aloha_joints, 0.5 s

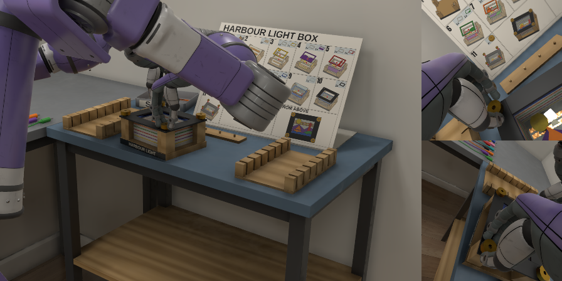R joints 72 31 -62 103 69 -65 -19, 449 7 91, 0 0 -100, 22 97 0, 19, tips 15 31 124, 24 64 126, 6 65 125, -10 40 66. L joints 59 26 -34 95 25 -76 25, 584 139 92, 1 0 -100, -99 16 -1, 20, tips 15 -28 125, 24 -63 125, 6 -63 126, -10 -40 66. Torso joints 457. Base. Camera -525 -816 503, 77 55 -34, 59 -81 2
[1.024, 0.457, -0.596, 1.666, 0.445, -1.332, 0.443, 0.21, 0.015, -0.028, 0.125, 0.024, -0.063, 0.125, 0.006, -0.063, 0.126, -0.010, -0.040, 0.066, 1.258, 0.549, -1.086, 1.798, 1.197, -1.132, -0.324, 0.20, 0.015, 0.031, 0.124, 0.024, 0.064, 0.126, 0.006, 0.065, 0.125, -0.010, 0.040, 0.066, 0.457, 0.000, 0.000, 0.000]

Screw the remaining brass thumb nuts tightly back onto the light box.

[1.066, 0.510, -0.611, 1.606, 0.687, -1.241, 0.141, 0.02, 0.017, -0.051, 0.118, 0.022, -0.056, 0.122, 0.006, -0.055, 0.121, -0.010, -0.040, 0.060, 1.164, 0.533, -1.015, 1.905, 0.932, -1.191, 0.015, 0.01, 0.017, 0.049, 0.118, 0.022, 0.053, 0.122, 0.006, 0.054, 0.122, -0.010, 0.040, 0.061, 0.457, 0.000, 0.000, 0.000]
